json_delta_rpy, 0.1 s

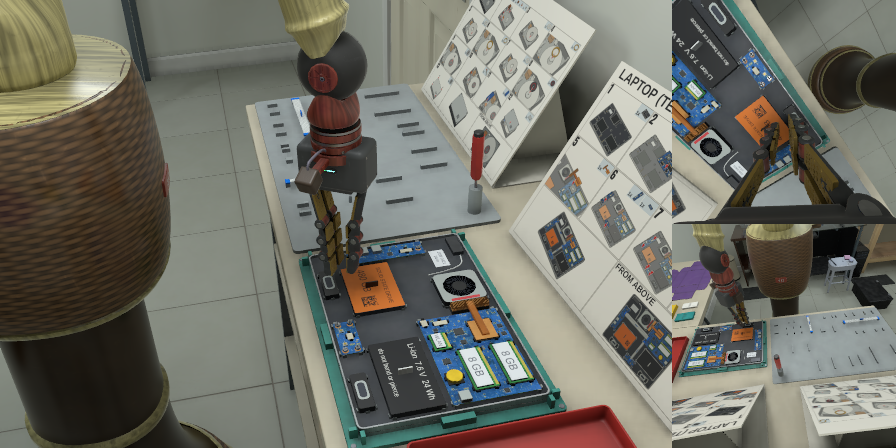R 451 -182 923, 0 -1 -100, -88 48 -1, 15. Camera 384 -1005 1539, 6 82 -56, 99 -10 -5

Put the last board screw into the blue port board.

{"arm": {"position": {"x": 2.9, "y": 28.5, "z": 0.1}, "rotation": {"roll": -0.1, "pitch": 0.1, "yaw": 0.2}}}
